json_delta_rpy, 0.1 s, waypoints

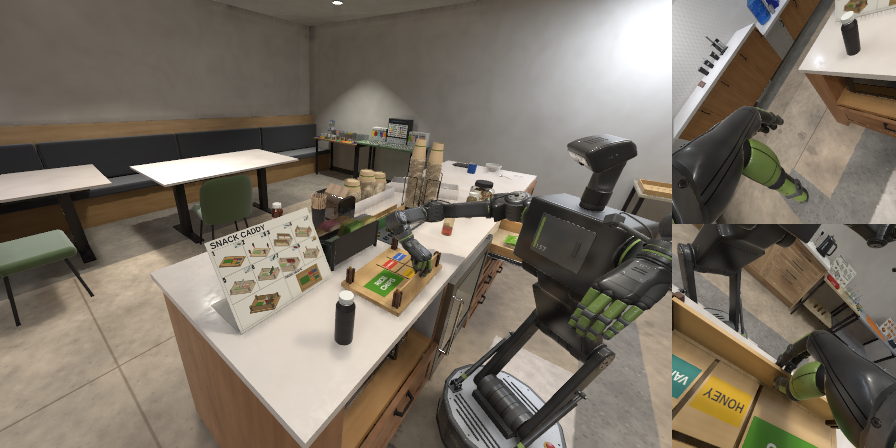R 442 -223 274, -4 8 -100, -54 84 9, 6, tips 15 37 125, 24 58 126, 5 58 125, -10 43 56, -22 42 51. L 419 289 502, 0 1 -100, -100 1 0, 96, tips 15 12 123, 21 -106 124, 4 -106 125, -13 -107 122, -28 -104 102. Base. Camera 1055 517 888, -30 -85 -43, -95 32 4

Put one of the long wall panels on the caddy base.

{"right": {"position": {"x": 0.0, "y": -0.1, "z": 17.2}, "rotation": {"roll": 0.0, "pitch": -0.1, "yaw": 0.0}, "grip": 0.24, "thumb": {"thumb_x": 0.0, "thumb_y": -9.1, "thumb_z": -0.5}, "index": {"index_x": 0.0, "index_y": 8.6, "index_z": -0.5}, "middle": {"middle_x": 0.0, "middle_y": 8.1, "middle_z": -0.5}, "ring": {"ring_x": 0.0, "ring_y": -1.5, "ring_z": 3.0}, "little": {"little_x": 0.5, "little_y": -1.5, "little_z": 3.0}}, "left": {"position": {"x": 0.0, "y": -0.3, "z": 0.2}, "rotation": {"roll": -0.5, "pitch": 0.0, "yaw": 0.5}, "thumb": {"thumb_x": 0.0, "thumb_y": -0.1, "thumb_z": 0.0}}, "base": {"forward": 0.5, "left": 0.2, "turn_left": 0.0}}
